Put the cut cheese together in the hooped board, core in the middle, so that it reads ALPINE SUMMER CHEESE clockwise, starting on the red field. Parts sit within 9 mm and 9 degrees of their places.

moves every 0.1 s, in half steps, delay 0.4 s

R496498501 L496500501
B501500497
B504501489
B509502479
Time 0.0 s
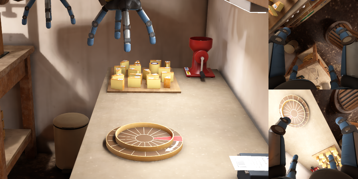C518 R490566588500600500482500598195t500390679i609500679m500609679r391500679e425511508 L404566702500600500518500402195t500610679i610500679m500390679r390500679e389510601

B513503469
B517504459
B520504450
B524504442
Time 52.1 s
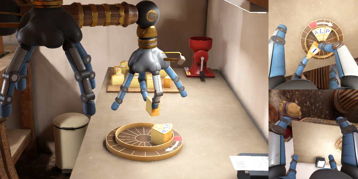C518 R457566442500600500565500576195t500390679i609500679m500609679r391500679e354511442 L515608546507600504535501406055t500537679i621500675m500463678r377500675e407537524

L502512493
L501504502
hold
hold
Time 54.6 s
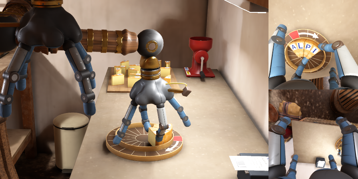C518 R457566442500600500565500576195t500390679i609500679m500609679r391500679e354510442 L516627531507600503539500408055t500537679i621500675m500463678r377500675e407548524

hold
L499500503
hold
hold
hold
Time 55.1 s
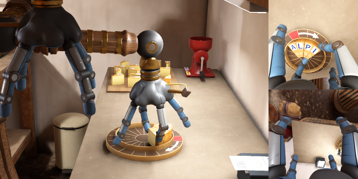C518 R457566442500600500565500576195t500390679i609500679m500609679r391500679e354510442 L516627531507600503539500408055t500537679i621500675m500463678r377500675e407548524

Lt500496498m500506498r497500498
Lt500499500m500501500r499500500
Lt500501500m500499500
Lt500502500m500498500r499500499
Lt500502500m500498500
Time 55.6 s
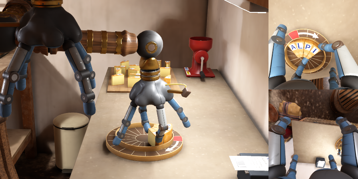C518 R457566442500600500565500576195t500390679i609500679m500609679r391500679e354510442 L516627531507600503539500408056t500538679i621500675m500462678r377500675e407548524

Lt500503500i502500499m500497500
Lt500503500i506500497m500497500r497500498
Li514500491r486500491
Li517500488r485500490
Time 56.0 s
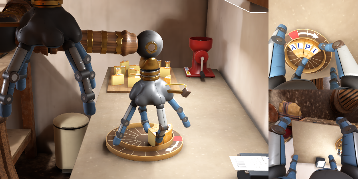C518 R457566442500600500565500576195t500390679i609500679m500609679r391500679e354511442 L516627531507600503539500408061t500540679i621500675m500460679r377500675e407548524

Lt500501500i515500489m500499500r484500488
L499490503i511500491r489500491
L499476503i507500494r491500492
L499468503r495500496e506484500
Re507502502 L499466504r496500496e506480500
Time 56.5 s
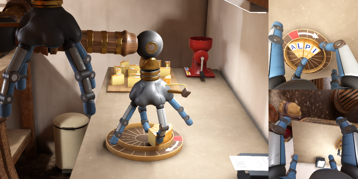C518 R457566442500600500565500576195t500390679i609500679m500609679r391500679e354511442 L516627531507600503539500408066t500543679i636500666m500457679r364500666e407548524

L501472504e506486500
L501486502i501500499r498500498
hold
hold
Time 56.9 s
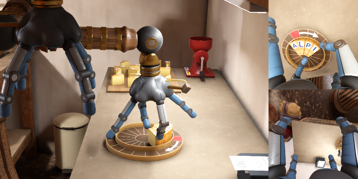C518 R457565442500600500565500576195t500390679i609500679m500609679r391500679e354510442 L516622531507600503539500408067t500543679i645500659m500457679r357500660e406544524

hold
L499482504t500495500m500506500
L500464506t500489500m500511500
L502460518500504500500t500488500m500512500
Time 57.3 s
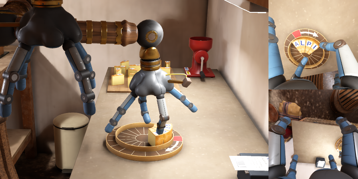C518 R457566442500600500565500576195t500390679i609500679m500609679r391500679e354510442 L516620531507600503539500408067t500543679i646500658m500457679r354500657e407544524

L505468540500510500500t500488500m500513500e515484501
L509482577500518500500t500498499m500504498e520484502
L514494607500526500500t500495498i496500504m500508497r504500503e535492503
L516500625500532500500t500496500i501500500m500504500r499500500e541498503
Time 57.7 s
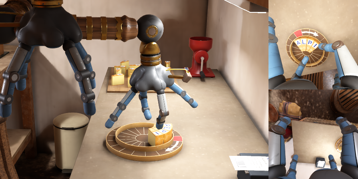C518 R457566442500600500565500576195t500390679i609500679m500609679r391500679e354510442 L516614532508600503537500407049t500534679i646500657m500466679r354500658e407541524

L518498631501532497500t500498500i499500500m500503500r499500500e551494506
L519500633502532499500t500497499i498500502m500505498r503500503
L516500632502534499500t500501501i501500499m500499501r499500500
L518498631502534499500t500498500i503500497m500502500r501500500e582494519
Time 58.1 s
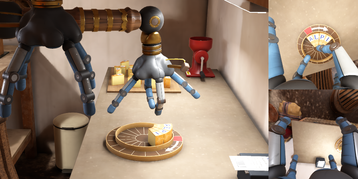C518 R458565442500600500565500576195t500390679i609500679m500609679r391500679e354510442 L519612553509600501519500402033t500527678i645500659m500474677r356500659e413538525

L519500633502532499500t500500501i504500496m500498502r497500497
L517500634499532498500t500499500i503500497m500501500
L517500634499532498500t500496498i502500499m500506497r503500502
L518498631502532499500t500500501i505500496m500499500r499500500e604498546
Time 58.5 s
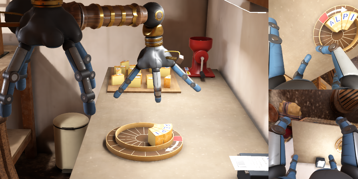C518 R457566442500600500565500576195t500390679i609500679m500609679r391500679e354510442 L523612582510600499493500400030t500526678i643500661m500476678r356500660e428536528

L518498631502534499500t500501501i504500496m500498501e607494555
L516500632499534498500e610498567
L517500634499532498500e609502576
L516498632502532499500e603506584
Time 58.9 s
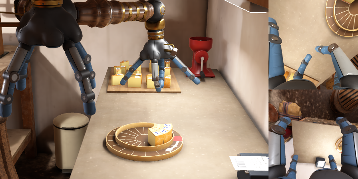C518 R458565442500600500565500576195t500390679i609500679m500609679r391500679e354510442 L527612611510599497469500405024t500523678i643500660m500479677r357500659e451535536

L516498632502532499500e597502590
L518500631499532498500
L518498631499532498500
L516500632499534498500e578508609
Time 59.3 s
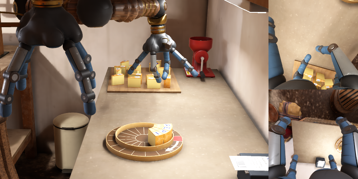C518 R458566443500600500565500576195t500390679i609500679m500609679r391500679e354510442 L531612640510599494445500416029t500525679i646500657m500476678r354500657e475534553

L515500630499534498500e570504616
L515498630499532498500e560502617
L515498630501532497500e551504622
L515496630501532497500e542508621
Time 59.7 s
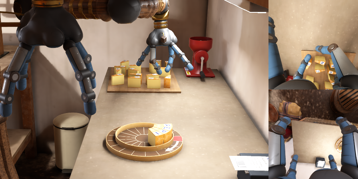C518 R458565443500600500565500576195t500390679i609500679m500609679r391500679e354510442 L536612672508599490423500436030t500525679i646500657m500476678r354500657e496534578

L515496628501532497500e534512622
L515498628499532498500e525510627
L515498628499532498500e517508634
L515496630501532497500e507508630
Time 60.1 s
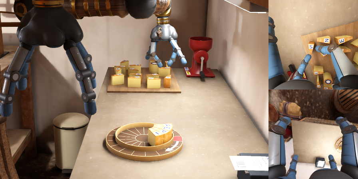C518 R458565443500600500565500576195t500390679i609500679m500609679r391500679e354510442 L540612701506599487409500458030t500525679i646500657m500476678r354500657e508535607

L517496629501532497500e498508633
L517498627501532497500e488510637
L516498625501532497500e477514636
L514498613501528497500e470512632
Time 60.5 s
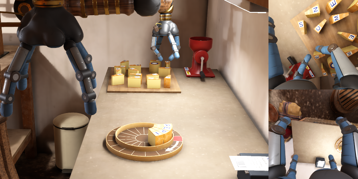C518 R458565443500600500565500576195t500390679i609500679m500609679r391500679e354510442 L543612727502599485402499479030t500525679i646500657m500476678r354500657e512536638

L512504595501524496500
L507522561501514496500
L504538526501506497500
L504542505
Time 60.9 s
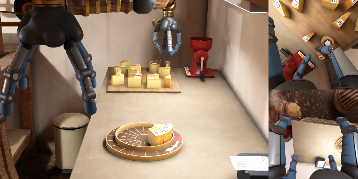C518 R458565443500600500565500576195t500390679i609500679m500609679r391500679e354510442 L547612754498599484400499503030t500525679i646500657m500476678r354500657e507538670

L502530499
L497514499
hold
L497498499
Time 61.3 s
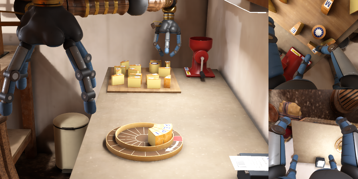C518 R458565443500600500565500576195t500390679i609500679m500609679r391500679e354511442 L548619763498599484401500511030t500525679i646500657m500476678r354500657e502544682

L497498499
hold
hold
L497496497
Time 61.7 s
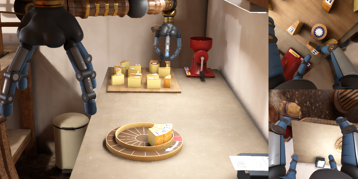C518 R458565443500600500565500576195t500390679i609500679m500609679r391500679e354510442 L548622763498599484401500511030t500525679i646500657m500476678r354500657e502545681

hold
L497496497
hold
hold
hold
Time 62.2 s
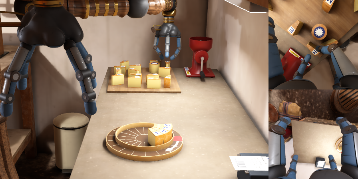C518 R458565443500600500565500576195t500390679i609500679m500609679r391500679e354510442 L548621763498599484401500511030t500525679i646500657m500476678r354500657e503545681

L500512500
L502526499
L502532499e497512509
L498530501e497514503
L496516501e499512503
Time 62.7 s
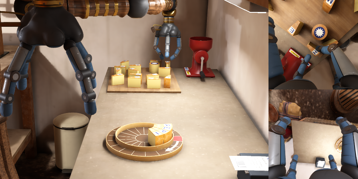C518 R458565443500600500565500576195t500390679i609500679m500609679r391500679e354510442 L548622762498599484401500511030t500525679i646500657m500476678r354500657e503546681

hold
L497494499
hold
Lt500497500m500502500
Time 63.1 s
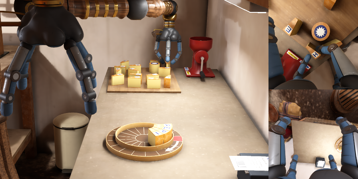C518 R458566443500600500565500576195t500390679i609500679m500609679r391500679e354511442 L549629763498599484401500511030t500525679i646500657m500476678r354500657e502549682

Lt500495500m500504500
Lt500495500m500504500
Lt500495500m500505500
Lt500495500m500505500
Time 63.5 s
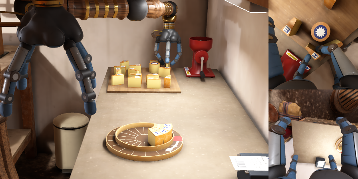C518 R458565443500600500565500576195t500390679i609500679m500609679r391500679e354510442 L549629762498599484401500511029t500524679i646500657m500476679r354500657e502548682

Lt500499499m500501499
Lt500497498i498500502m500505497r502500502
Lt500494496i493500506m500510494r507500506
L497494499t500492496i492500506m500512494r507500506
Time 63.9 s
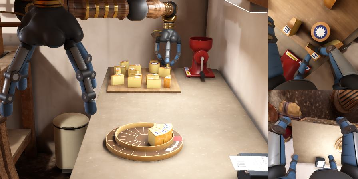C518 R458565443500600500565500576195t500390679i609500679m500609679r391500679e354510442 L549629762498599484401500511020t500519679i646500657m500480679r354500657e502548682

L497480499i492500506m500511494r508500506
L496460499t500492496i492500506r508500506
L496434501i492500505r508500506
L497416499i492500505m500510495r508500505
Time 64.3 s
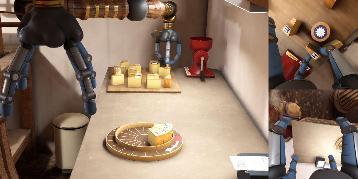C518 R458565443500600500565500576195t500390679i609500679m500609679r391500679e354511442 L549629762498599484401500511018t500518679i642500661m500481678r358500661e502548681

L494422487i492500505r508500505e506458485
L490442470i492500505r508500505
L485468435500498500500i492500504r508500505
L478490402501496502500i492500504r508500504
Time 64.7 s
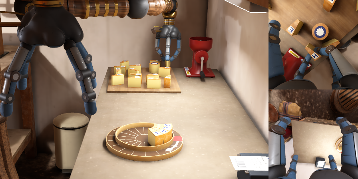C518 R458565443500600500565500576195t500390679i609500679m500609679r391500679e354510442 L549619763499599484401500511017t500518679i632500668m500481678r367500668e503542680

L475498380499496503500i493500504e531494365
L473498372499496503500i495500503r504500502e522492362
L470498371499494503500r504500502e511492362
L470498371499494503500e503500362
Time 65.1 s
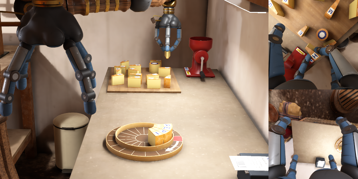C518 R458565443500600500565500576195t500390679i609500679m500609679r391500679e354511442 L547609752500599485400501509017t500518679i622500674m500481678r377500674e509537663

L469496369499496503500e495498369
L470498371499496503500e485494372
L469500369499496503500e477500373
L472496370499496503500e469498373
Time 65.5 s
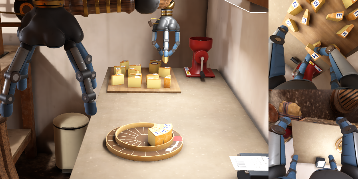C518 R458566443500600500565500576195t500390679i609500679m500609679r391500679e354510442 L541609724500599485400501505017t500518679i616500677m500481678r383500677e512535632

L472498370499494503500e461502376
L472500370e452498379
L472498370499496503500
L470498371498494501500
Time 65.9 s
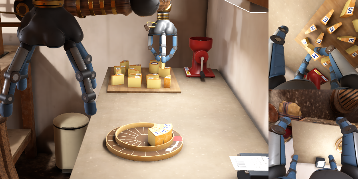C518 R458565443500600500565500576195t500390679i609500679m500609679r391500679e354510442 L535608695501599485400501502017t500518679i616500677m500481678r384500677e507533603

L470496371498494501500e426500385
L472500370499496503500e421498393
L472498370499496503500e411498397
L470498371498496501500e406498407
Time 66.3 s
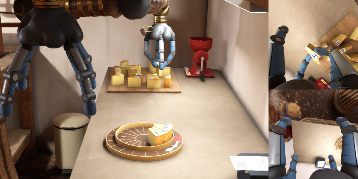C518 R458566443500600500565500576195t500390679i609500679m500609679r391500679e354510442 L529608667501599485400501498017t500518679i616500677m500481678r384500677e494533576

L473498372498496501500e399498411
L473498372498496501500e396500421
L473500374498494501500e392500428
L473498374e388498436
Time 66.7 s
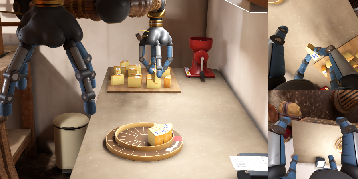C518 R458566443500600500565500576195t500390679i609500679m500609679r391500679e354510442 L523608638501599485400501494017t500518679i616500677m500481678r384500677e474532553

L473498374498496501500e386502443
L471498375498496501500e390504454
L473498374498496501500e390504460
L474498376498496501500e398502471
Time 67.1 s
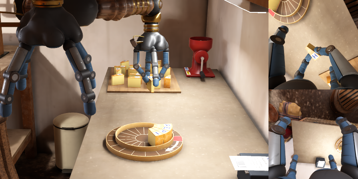C518 R458566443500600500565500576195t500390679i609500679m500609679r391500679e354510442 L517608609502599485401501489017t500518679i616500677m500481678r384500677e449532536

L477502385498496501500e411504479
L481506403498496501500e428506486
L488516437
L492522469
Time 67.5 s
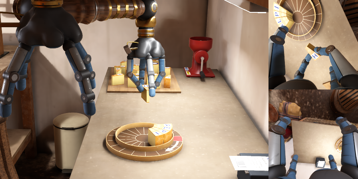C518 R457565442500600500565500576195t500390679i609500679m500609679r391500679e354510442 L511608580502599485401500486017t500518679i616500677m500481678r384500677e424532527

L497516491497500499500
hold
hold
hold
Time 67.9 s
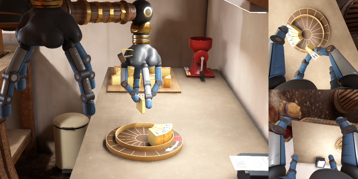C518 R457566442500600500565500576195t500390679i609500679m500609679r391500679e354510442 L507611561502599486401500484017t500518679i616500677m500481678r384500677e413535525

hold
hold
L502500506
L503500508
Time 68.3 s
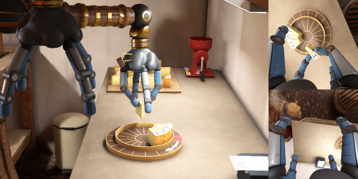C518 R457566442500600500565500576195t500390679i609500679m500609679r391500679e354510442 L507612560503599485401500483017t500518679i616500677m500481678r384500677e412535525

hold
hold
hold
L499514503
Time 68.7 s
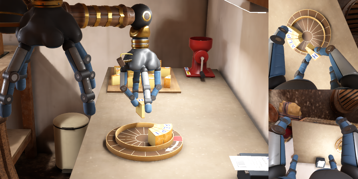C518 R457566442500600500565500576195t500390679i609500679m500609679r391500679e354510442 L508612561503599485401500484017t500518679i616500677m500481678r384500677e413535525

L496530501499498503500
L496534501
L499534503
L501532504
L499530504e506516500
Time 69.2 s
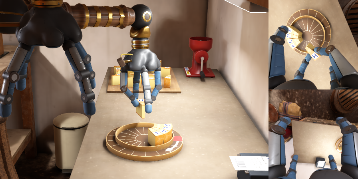C518 R457566442500600500565500576195t500390679i609500679m500609679r391500679e354510442 L507616561502599484401500483017t500518679i616500677m500481678r384500677e413537525

L499524503e502512499
L499522503e502514499
L499516503e504512501
L501508502
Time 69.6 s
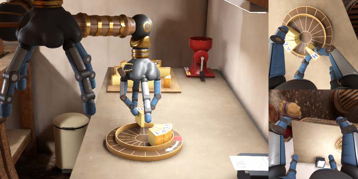C518 R457566442500600500565500576195t500390679i609500679m500609679r391500679e354510442 L507622561502599484402499483017t500518679i616500677m500481678r384500677e414541525

L501504504
hold
hold
L499500503
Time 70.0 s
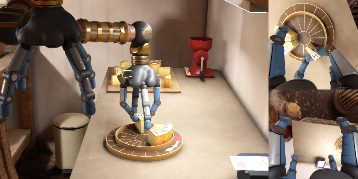C518 R457566442500600500565500576195t500390679i609500679m500609679r391500679e354510442 L507627561502599484402499483017t500518679i616500677m500481678r384500677e414543525

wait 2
Lt500496498m500505498
Lt500501500m500501500
Lm500499500
Lt500502500m500498500
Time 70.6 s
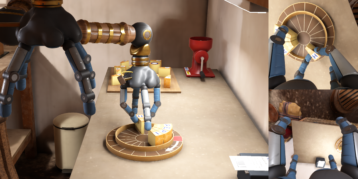C518 R457566442500600500565500576195t500390679i609500679m500609679r391500679e354510442 L507627561502599484402499483020t500519679i616500677m500480679r384500677e414543525

Lt500502500
Lt500503500m500497500
hold
Lt500502500i508500496r491500496
Lt500502500i517500491r483500491
Li517500490r483500490
L499490503i516500489m500499500r486500490
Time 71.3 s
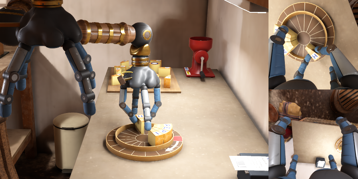C518 R457566442500600500565500576195t500390679i609500679m500609679r391500679e354510442 L507627561502599484402499483025t500522679i616500677m500477679r384500677e414543525

L499478503i514500489r488500491
L499468503i511500492r488500491
L501464502i507500495
L501474504
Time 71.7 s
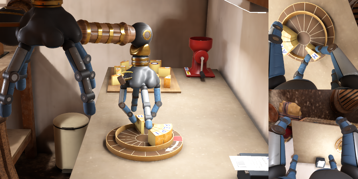C518 R457566442500600500565500576195t500390679i609500679m500609679r391500679e354510442 L507626561502599484402499483028t500524679i636500665m500476679r365500666e414543525

L501488504r498500498
Li501500499
hold
L499500503
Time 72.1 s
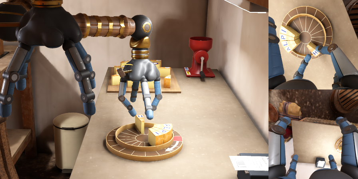C518 R457566442500600500565500576195t500390679i609500679m500609679r391500679e354510442 L507620561502599484402499483029t500524679i645500659m500476679r355500659e414540525

hold
hold
L499500503
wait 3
L499482503t500506500m500494500
L499466504t500512500m500489500e503482501
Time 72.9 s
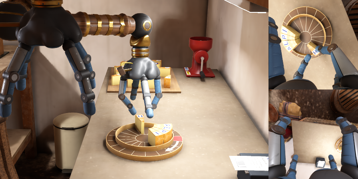C518 R457566442500600500565500576195t500390679i609500679m500609679r391500679e354510442 L507620561502599484402499483029t500524679i644500659m500476679r354500657e414540525

L501462516500502500500t500516500m500484500e511478503
L505466534500504500500t500514500m500485500e525482505
L509480566503506501500e545490508
L515494596504508501500e565500512
L519498614504510501500
